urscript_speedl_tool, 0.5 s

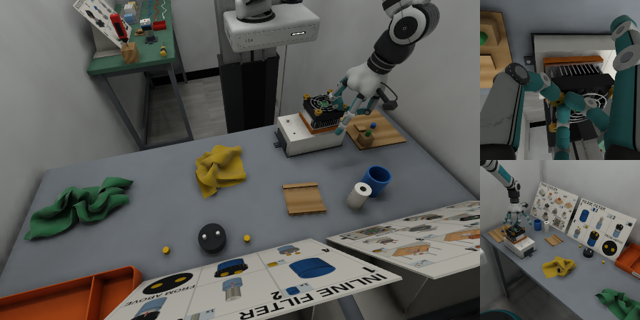R 285 431 548, -25 96 16, -75 -29 59, 12, tips 0 -13 129, 90 -29 145, 10 7 131, -5 15 132, -100 -32 140. Base. Camera 578, -4 76 64, 100 6 0

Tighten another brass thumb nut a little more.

speedl(in_tool([-0.002, 0.000, -0.001, 0.00, 0.00, -1.56]), a=5)
rq_move(228)
set_thumb([0.000, -0.024, 0.017])
set_index([0.013, -0.004, -0.007])
set_middle([0.013, 0.017, 0.015])
set_ring([-0.014, 0.021, 0.016])
set_little([-0.006, -0.002, -0.004])
set_base([0.000, 0.000, 0.000])
